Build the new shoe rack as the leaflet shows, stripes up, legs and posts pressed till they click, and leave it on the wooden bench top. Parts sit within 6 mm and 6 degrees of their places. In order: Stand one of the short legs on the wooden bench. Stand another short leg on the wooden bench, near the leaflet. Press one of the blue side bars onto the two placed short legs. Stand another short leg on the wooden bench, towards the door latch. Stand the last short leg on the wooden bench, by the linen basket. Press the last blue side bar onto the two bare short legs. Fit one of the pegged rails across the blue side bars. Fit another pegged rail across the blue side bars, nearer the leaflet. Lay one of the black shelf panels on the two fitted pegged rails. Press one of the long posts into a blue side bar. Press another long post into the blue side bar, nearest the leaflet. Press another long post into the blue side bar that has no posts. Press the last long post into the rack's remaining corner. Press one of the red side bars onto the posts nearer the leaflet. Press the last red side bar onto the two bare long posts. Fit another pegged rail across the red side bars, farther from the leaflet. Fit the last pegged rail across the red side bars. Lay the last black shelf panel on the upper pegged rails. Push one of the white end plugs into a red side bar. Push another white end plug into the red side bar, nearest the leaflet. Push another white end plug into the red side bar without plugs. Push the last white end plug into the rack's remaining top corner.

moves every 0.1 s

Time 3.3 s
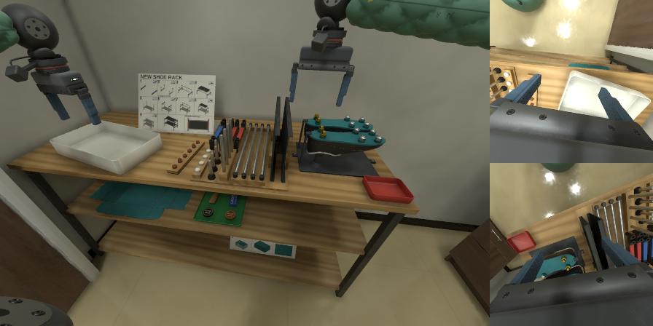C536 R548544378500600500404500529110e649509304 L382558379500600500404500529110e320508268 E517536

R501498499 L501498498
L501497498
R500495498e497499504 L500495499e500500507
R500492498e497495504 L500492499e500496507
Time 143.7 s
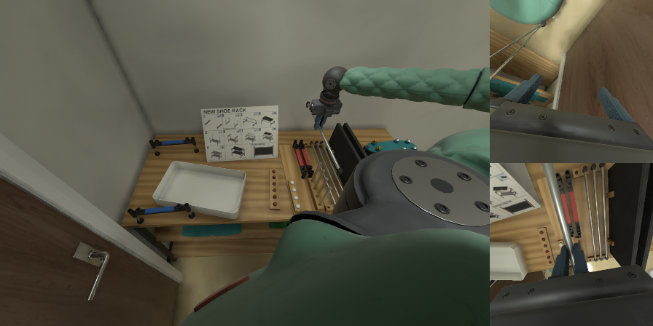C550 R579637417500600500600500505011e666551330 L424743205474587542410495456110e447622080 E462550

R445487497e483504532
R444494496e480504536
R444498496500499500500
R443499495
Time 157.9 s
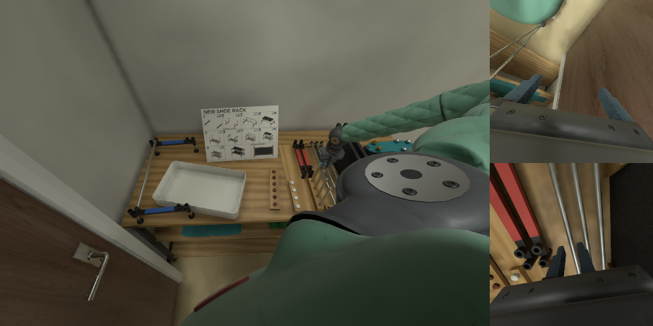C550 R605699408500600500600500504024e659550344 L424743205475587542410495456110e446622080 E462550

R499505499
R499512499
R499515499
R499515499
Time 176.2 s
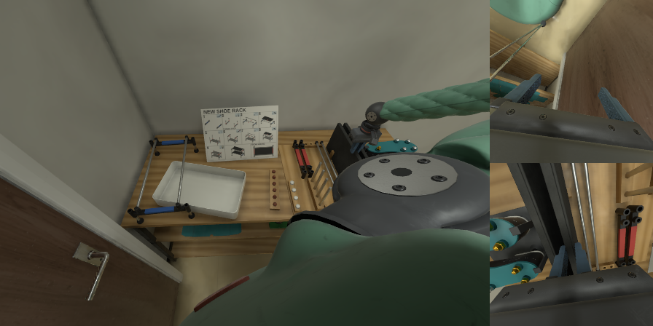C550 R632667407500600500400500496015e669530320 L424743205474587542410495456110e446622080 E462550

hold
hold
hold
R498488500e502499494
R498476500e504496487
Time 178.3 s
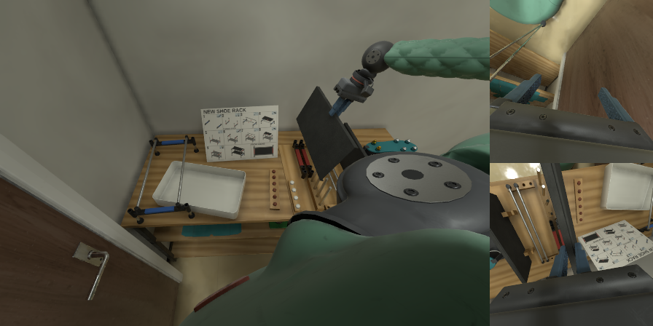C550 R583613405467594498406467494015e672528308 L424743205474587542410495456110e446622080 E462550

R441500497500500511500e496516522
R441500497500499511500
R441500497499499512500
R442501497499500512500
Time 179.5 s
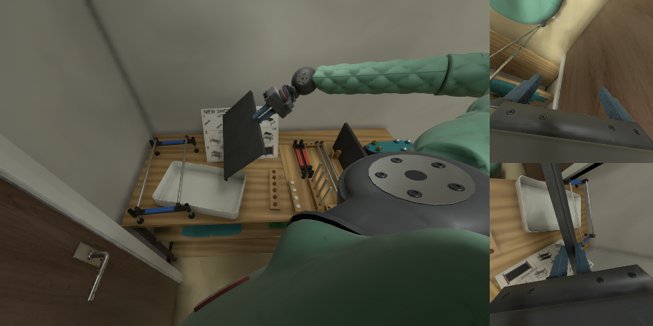C550 R508616401426567493433426495015e656548348 L425743205475587542410495456110e447622080 E462550

R442502496500500511500
R444502496499500511500
R444503496499500511500
R444503496499500511500
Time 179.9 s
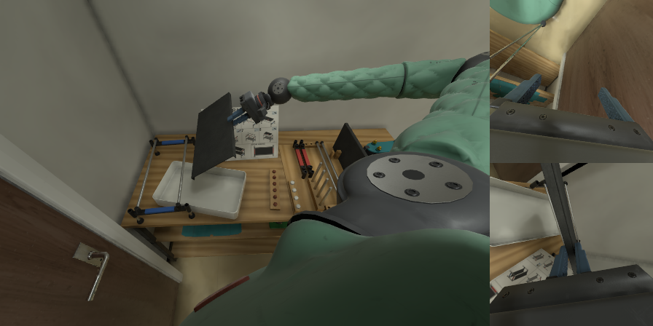C550 R483618400416554492447416496015e643557364 L425743205475587542410495456110e447622080 E462550

R445503496499499510500e465520533
R445503496500499510500e462519532
R445502496500500511500
R446504495499500510500
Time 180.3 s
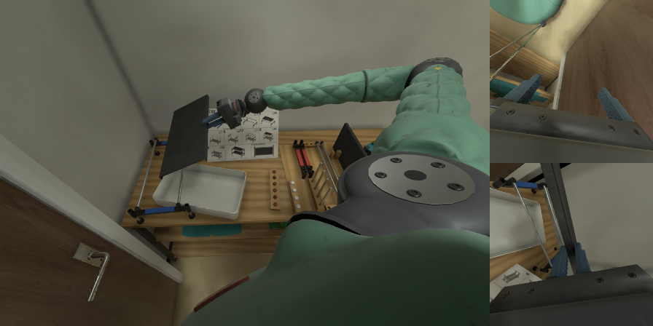C550 R458620398409540491460408496015e627566378 L425743205475587542410495456110e448622080 E462550

R445507496499500510500
R447511496499500510500
R454519496500500509500e463548511
R460525497500500508500e466555503
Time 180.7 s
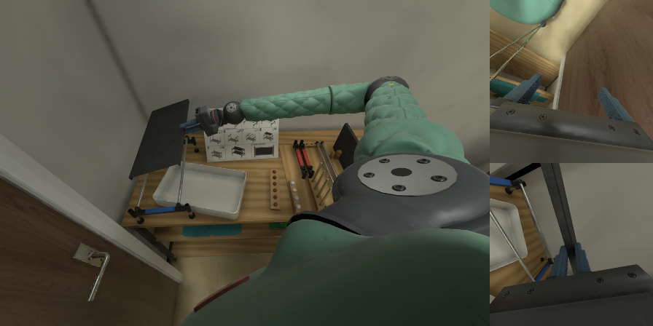C550 R436626397404526489474404497015e610583386 L425743205475587542410495456110e448622079 E462550

R467533497500500507500e471563494
R475540497500500505500e476563487
R482548497500500504500e480561482
R490551498
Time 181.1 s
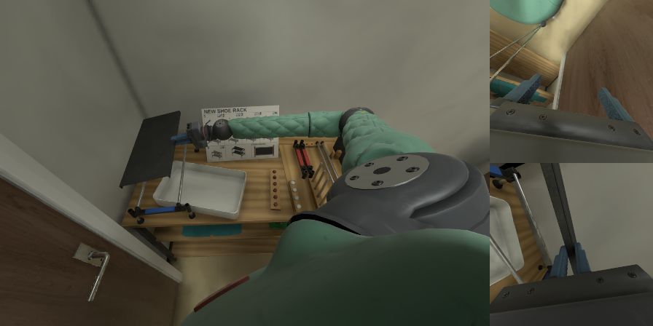C550 R424643396402518489482402498015e599609381 L426743205475587542410495456110e448622079 E462550

R496551498500501501500
R499550498
R500538499
R500526499
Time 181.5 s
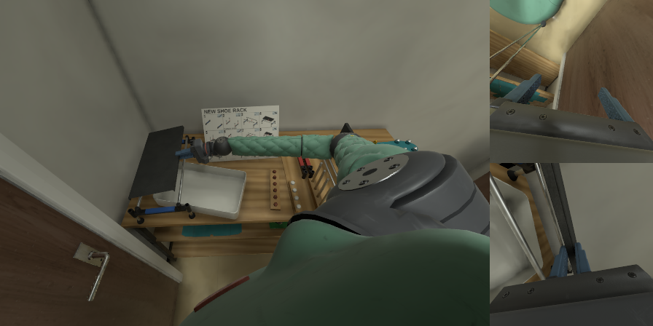C550 R423664396402518489482402498015e595627372 L426743205475587542410495456110e448622080 E462550

R500514499
hold
hold
hold
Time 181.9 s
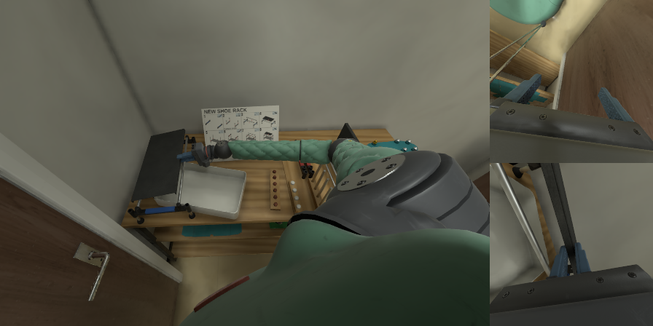C550 R423669397402518490482402498015e595630370 L426743205475587542410495456110e448622080 E462550

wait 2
R501497498
hold
R501498498500500501500
hold
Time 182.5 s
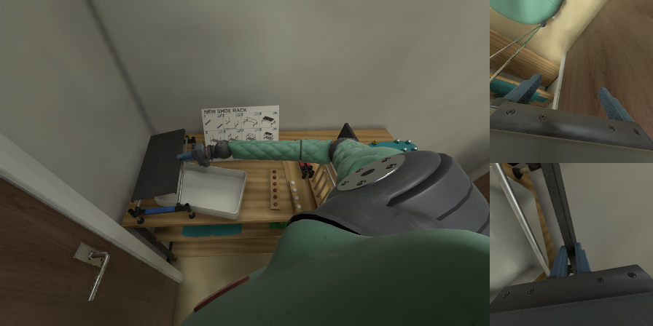C550 R423668396402518489483402498015e595630370 L426743205475587542410495456110e448622080 E462550

hold
hold
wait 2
R500507499500500501500
R500515499e495521486
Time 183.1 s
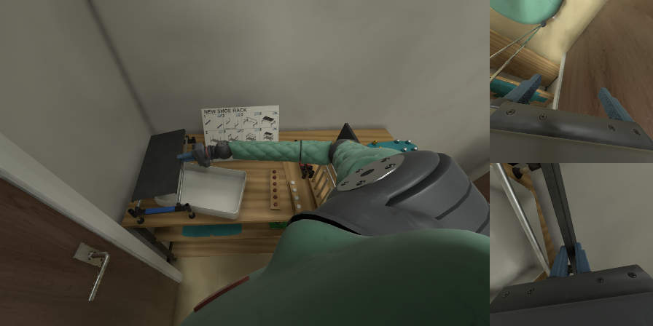C550 R423670396402517489483401498015e595632369 L426743205475587542410495456110e448622080 E462550

R500517499500500501500e494525482
R500514499500500501500
R501509499500500502500
R503506499500501502500
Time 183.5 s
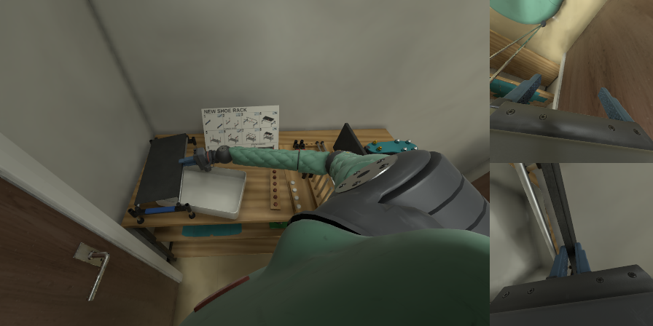C550 R423676396402516489485401498015e593640362 L426743205475587542410495456110e448622080 E462550

R502503500
hold
R500498499
hold
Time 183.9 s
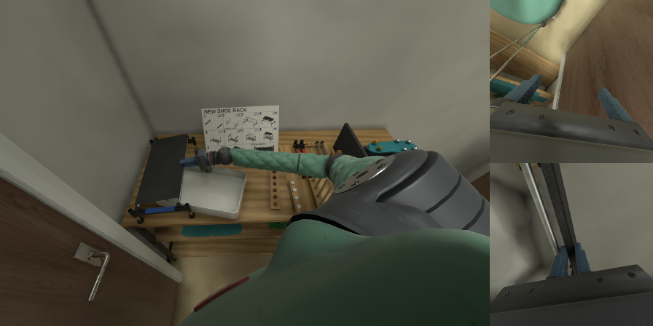C550 R424678396402515490486401498015e593642360 L425743205475587542410495456110e448622080 E462550

R500498499500499500510
R500496499500499500509
R500494499
R504495499
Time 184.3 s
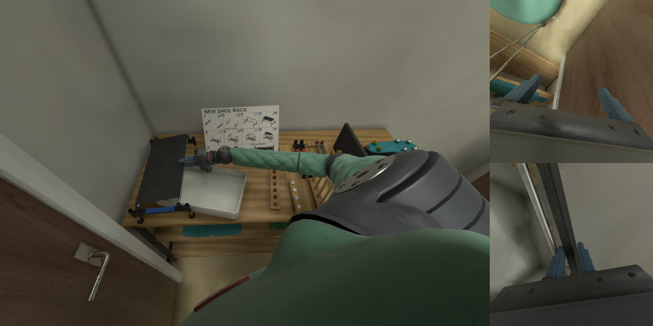C550 R424676396402515489485401498024e593641361 L426743205475587542410495456110e448622080 E462550

R508497499
R507500499
R503502499
R500507499
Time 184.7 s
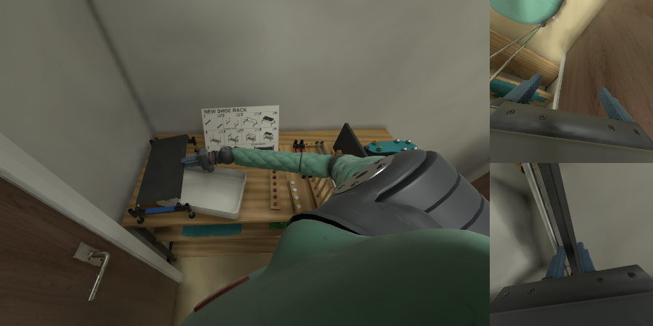C550 R426677397402515489486401498024e595641360 L425742205475587542410495456110e448622080 E462550

R500511499
R500511499
R500509499
R502507499
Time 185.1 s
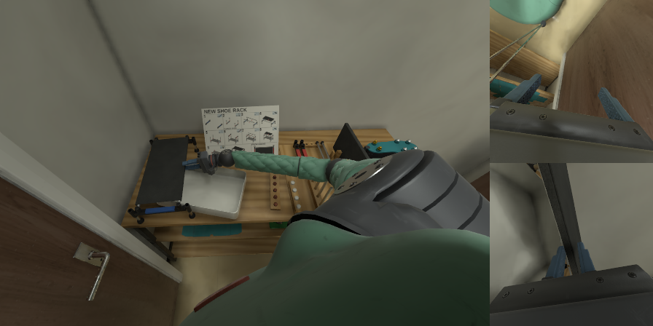C550 R426683397402515489485401498024e594645358 L426743205475587542410495456110e448622080 E462550

R503505499
R502502499
hold
hold
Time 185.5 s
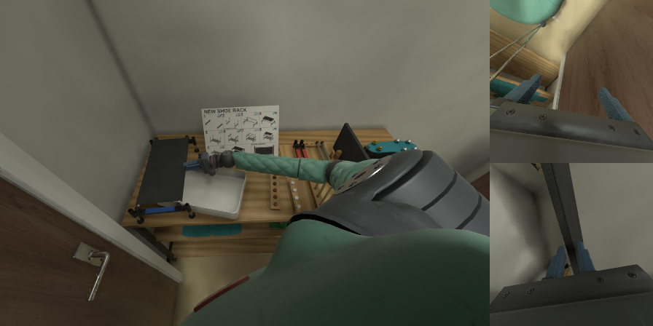C550 R426684397402515489486401498024e593646356 L425743205475587542410495456110e448622080 E462550

R508498500
R516495501e513493500
R516486501e515488504
R510476500e512485508
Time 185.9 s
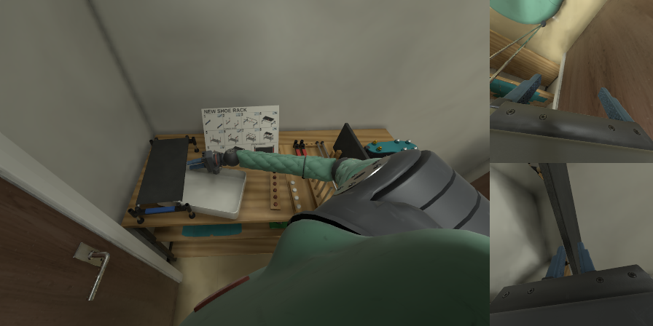C550 R432680397402515489485401498024e598643357 L425743205475587542410495456110e448622080 E462550

R506468500e511481512
R505464500500500500506e512478514
R506471497501498499500
R510481494502495498500
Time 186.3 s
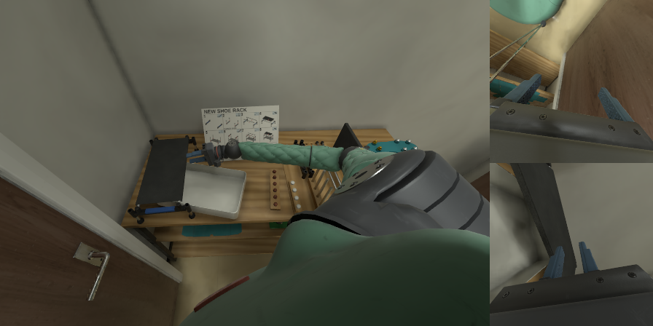C550 R435668397402516487484401497030e604634362 L425743205475587542410495456110e448622080 E462550

R519488492504491496500
R528494488505487495500
R533496487506485494500
R535497486507484493500e518467511
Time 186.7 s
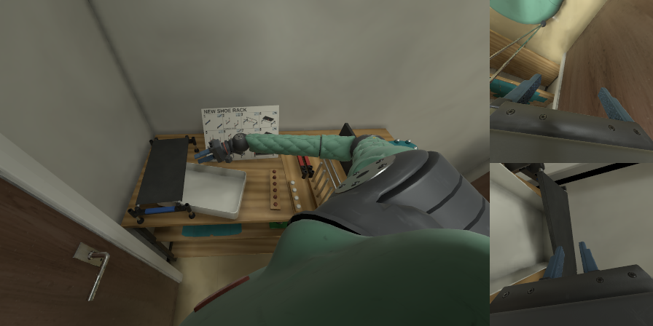C550 R447666392408526471478404485030e611623366 L425742205475587542410495456110e448622080 E462550

R537497486507484492500
R536499486507483492500
R536499486507483492500
R536499486507483493500
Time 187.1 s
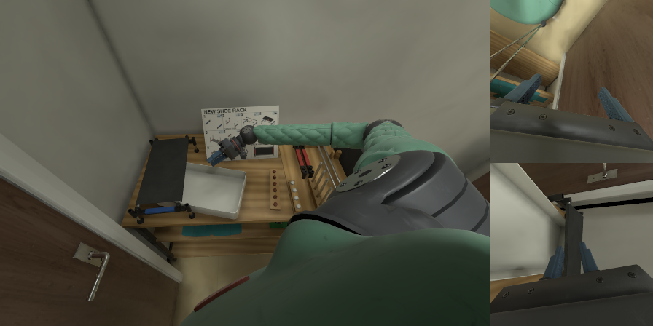C550 R463666387421539453472409470030e618609370 L425743205475587542410495456110e448622080 E462550

R538498486507483492500
R538499487507483492500
R538499487507483493500
R537499487507484493500
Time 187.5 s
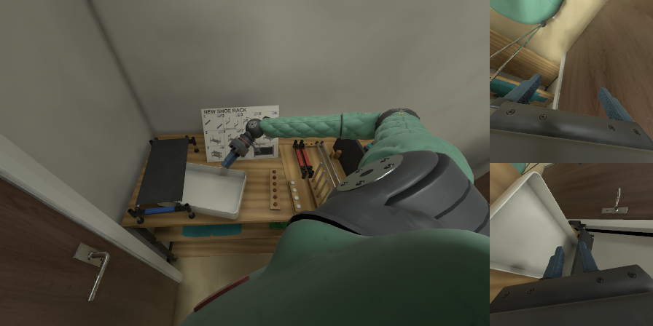C550 R480666381439553441473416453030e624599371 L425743205475587542410495456110e448622080 E462550

R538499487507483492500e509478503
R538499488507483493500
R538498489508483494500
R539498488508483494500
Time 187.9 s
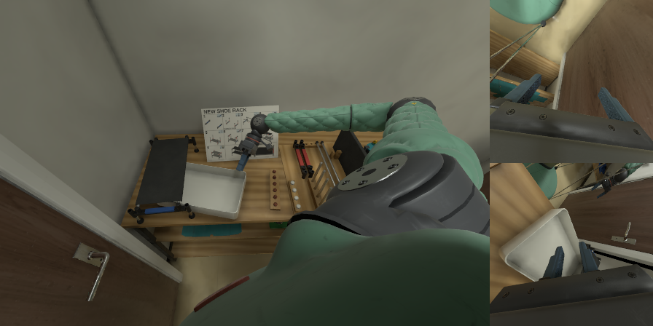C550 R497666377461565435478425438030e628590371 L425743205475587542410495456110e448622080 E462550

R539498488508483495500
R539498489509483496500
R540498489509483497500
R540498489509483498500
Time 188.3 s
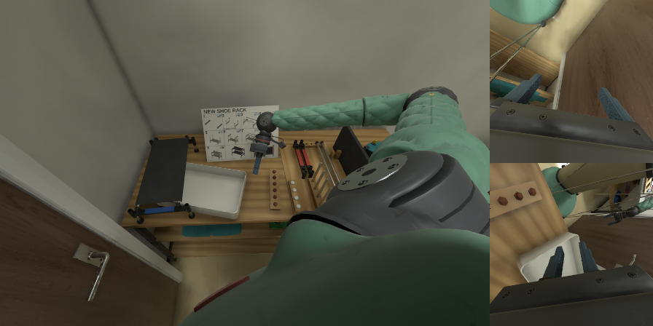C550 R514665372481575437492435424030e634580369 L425743205475587542410495456110e447622080 E462550

R539498489509483498500
R538498490509483499500
R537498490510483501500
R537497491510484501500
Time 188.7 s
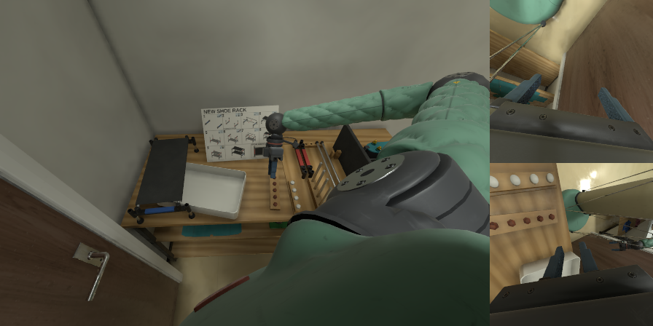C550 R531665369496584446513447416030e641569365 L425743205475587542410495456110e447622080 E462550

R536497491509484502500
R537498491509483503500
R536498491509484503500
R536497491509484504500
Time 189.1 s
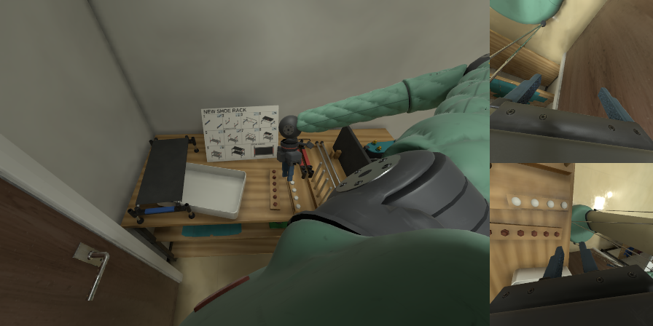C550 R547665365504591458536460416030e648553359 L425743205475587542410495456110e447622080 E462550

R534497491509484504500
R535497491510484504500
R534497492509484504500
R534497492509484504500e509459480
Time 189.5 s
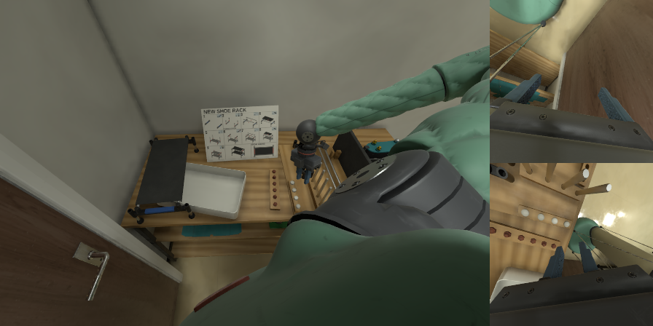C550 R562664362506596473558474423030e652534352 L425743205475587542410495456110e447622080 E462550

R533497491509484504500
R534497492509484505500
R533497492509484504500
R533497492509484504500
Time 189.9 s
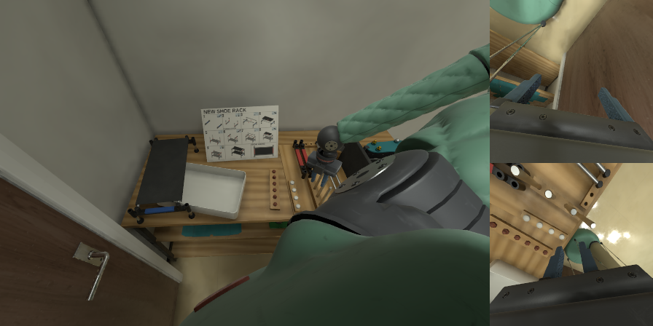C550 R577664359505599488577489438030e654517343 L425743205474587542410495456110e447622080 E462550

R532497492509485504500
R529497493508486504500
R521497495506489503500
R514498497504493502500
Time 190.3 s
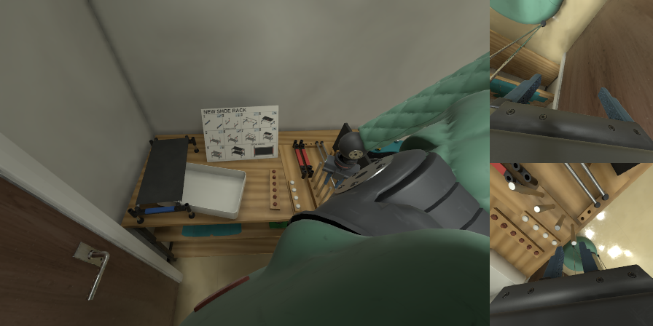C550 R588663357500600499588499453030e653503336 L425743206474587542410495456110e447622081 E462550

R506499498502497500500
hold
R499499500500500500500
hold
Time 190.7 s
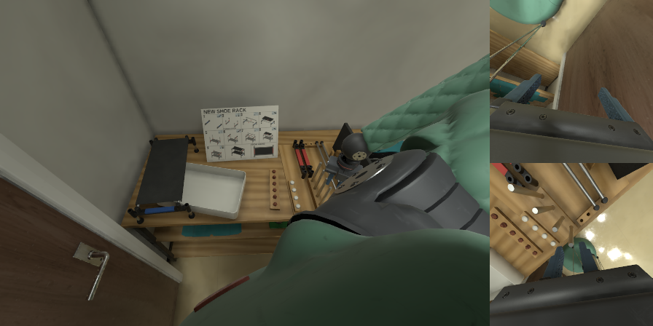C550 R590663356500600500589500454030e653502335 L425743205474587542410495456110e447622080 E462550

hold
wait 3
R498500500
hold
hold
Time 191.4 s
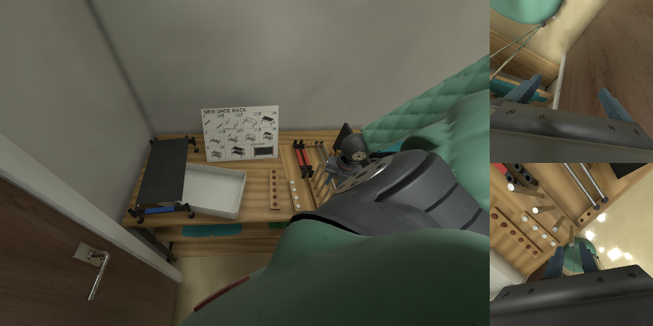C550 R589663357500600500589500454030e653502336 L425743205474587542410495456110e447622080 E462550

hold
hold
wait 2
R499508499
R499519499e505522508
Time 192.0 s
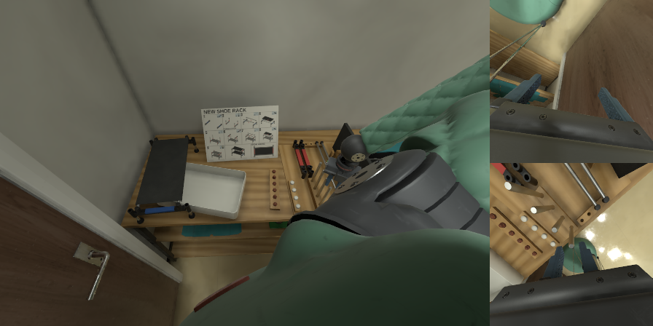C550 R589666356500600500589500454030e653504337 L425743206475587542410495456110e447622081 E462550

R499531500e505535513
R499540500e504541518
R499537500
R499529499
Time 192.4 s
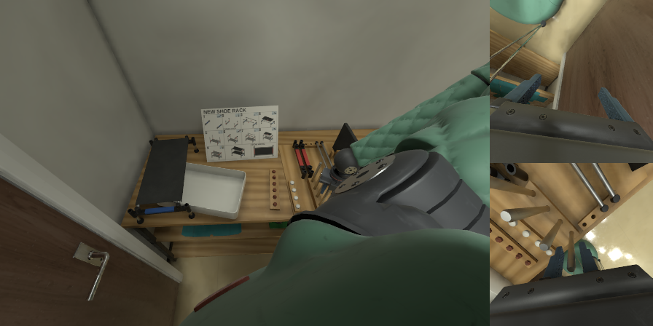C550 R589682356500600500589500454030e655520343 L424743205474587542410495456110e447622080 E462550

R498522499
R498515499
R499506499
hold
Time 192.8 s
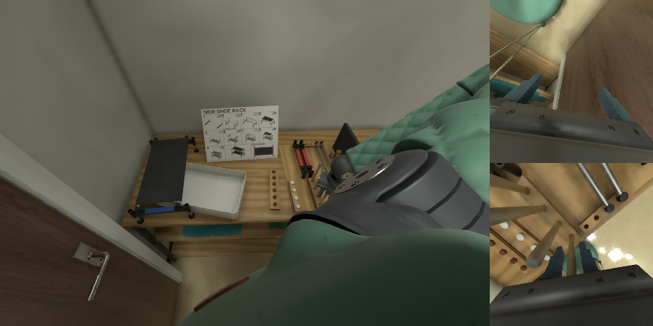C550 R589688356500600500589500454030e655527346 L424743205475587542410495456110e447622080 E462550

hold
hold
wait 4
R500499500500500500470
hold
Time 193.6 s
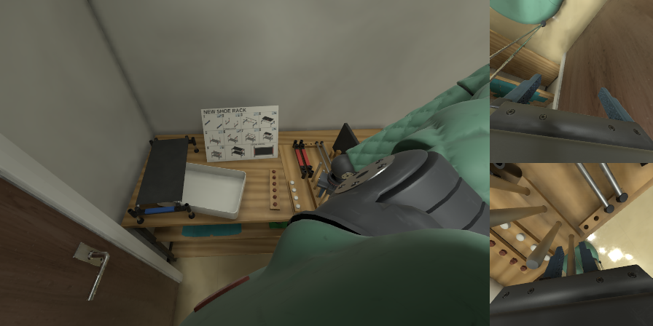C550 R589688356500600500589500454030e655527346 L425743205474587542410495456110e447622080 E462550

hold
hold
hold
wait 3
R499488499
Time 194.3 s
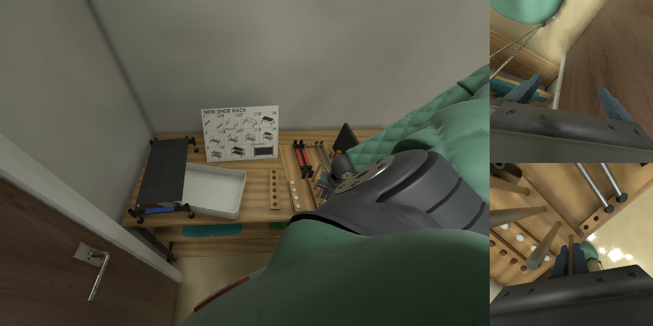C550 R589688356500600500589500454011e654527346 L424743205474587542410495456110e447622080 E462550

R499476499
R498466499
R496462500e500468484
R489468503500501500500e500479488
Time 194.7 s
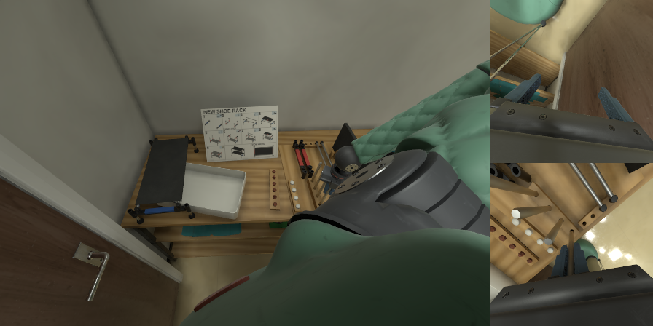C550 R589675357500600500589500454011e654515341 L424743205474587542410495456110e446622080 E462550

R480479507e500496497
R466487514500502500500e500514507
R456492519500503500500e499528514
R451494520500503500500e499536517
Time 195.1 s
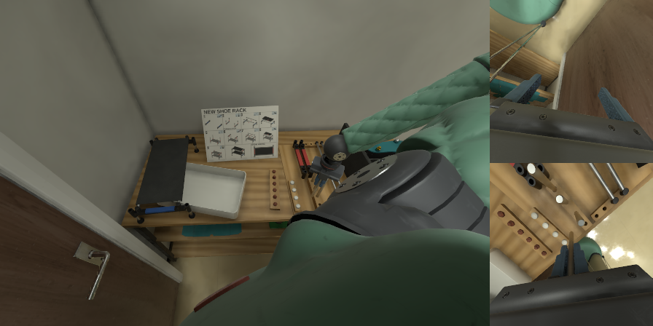C550 R575669363500600500587500451011e655519343 L425743206474587542410495456110e447622081 E462550

R449493520500503500500
R448492520500503500500
R448492520500503500500
R449493520500503500500
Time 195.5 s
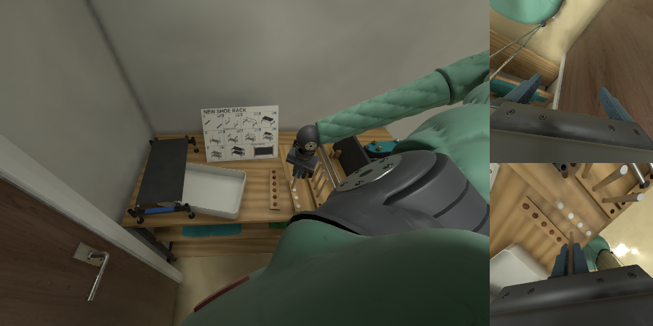C550 R553666371500600500585499447011e652537352 L425743205474587542410495456110e447622080 E462550

R449493519500503500500
R450492519501503500500
R450492520501503500500
R449493520500503500500
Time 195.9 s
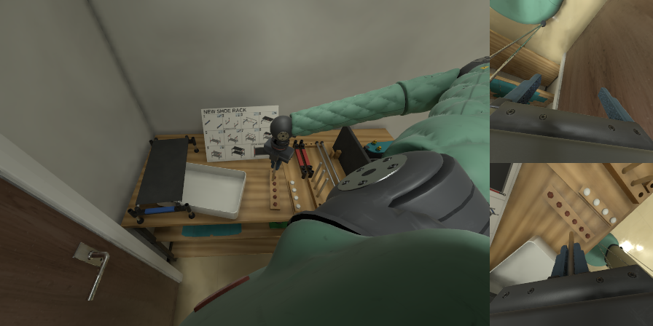C550 R531663380500600500582499443011e645560362 L425743205475587542410495456110e447622080 E462550

R450493519500503500500
R449492519501503501500
R450492519501503501500e463539523
R450492518501503500500
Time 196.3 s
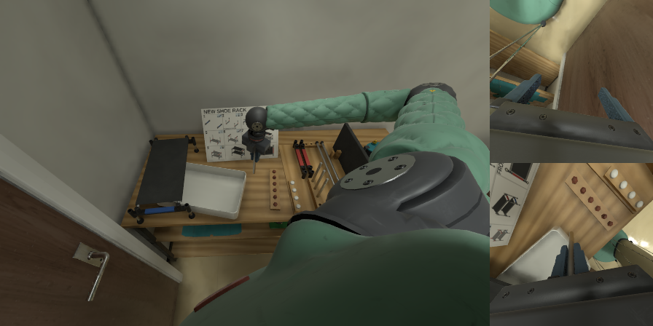C550 R509660389500600499580500440011e631580372 L425743205475587542410495456110e447622080 E462550

R449491519501503500500
R450492519500503500500
R451492519500502500500
R450492519501503500500
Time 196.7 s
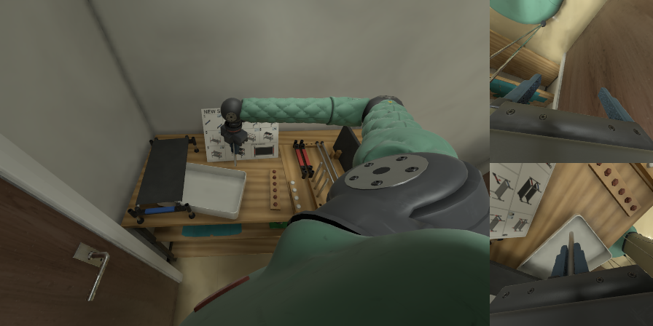C550 R487657398500600499577499436011e611596381 L425743205475587542410495456110e448622080 E462550

R450492519501503500500
R449492519501503500500
R450492519501503501500
R451492518501503501500
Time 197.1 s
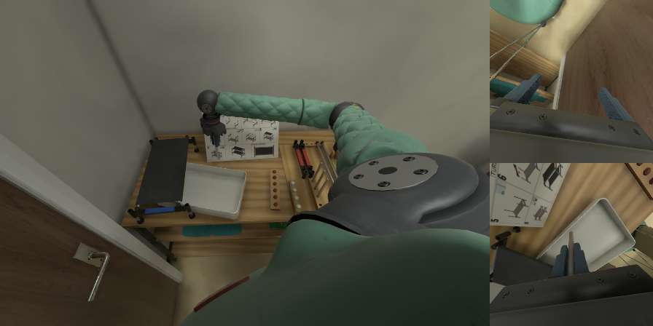C550 R465655407500600500574499433011e589605388 L426743205475587542410495456110e448622079 E462550

R450491519500503500500
R451492519500503500500
R450492519501503500500
R450492519501503500500
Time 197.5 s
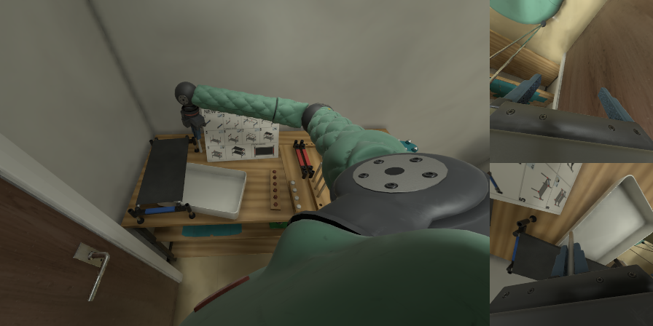C550 R443652416501600499571499429011e566608392 L426743205475587542410495456110e449622079 E462550

R450492519501503501500e446497507
R451492519501503501500
R450491520501503500500
R451492519501503500500
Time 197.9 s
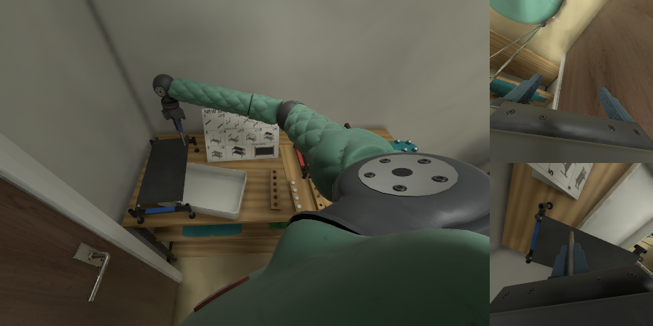C550 R421649425501600499567499426011e542607394 L426743205475587542410495456110e449622079 E462550

R451492519501503501500
R451492519501503501500
R450492520501503500500
R452493520501503500500
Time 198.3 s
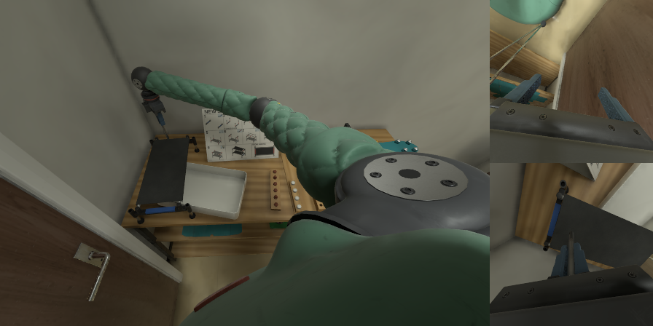C550 R399646434501600499564499423011e517602393 L426743204475587542410495456110e450622079 E462550

R452495520501503501500
R451501520501503501500
R454508520
R463517517501502501500
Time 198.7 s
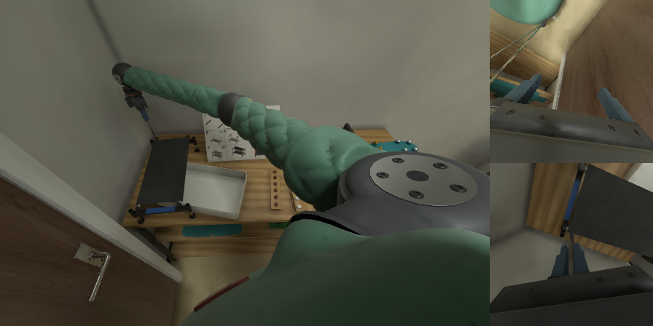C550 R377647443500600499561499421011e490594386 L427743204475587542410495456110e450622079 E462550

R472525512501502501500
R486525507
R497519503501501500500
R503510502
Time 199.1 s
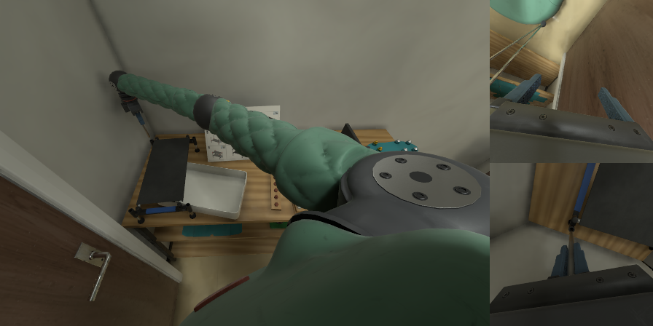C550 R369657447500600500559499419011e476592378 L427743205475587542410495456110e451622079 E462550

R503503500
hold
hold
hold
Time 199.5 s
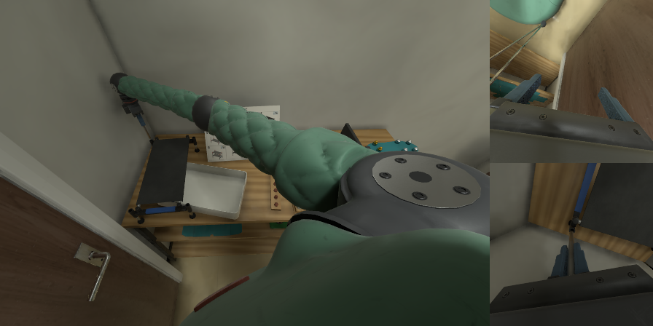C550 R369658447500600500559500419011e475592377 L427743204475587542410495456110e451622079 E462550

hold
R504498499
R505498499
hold
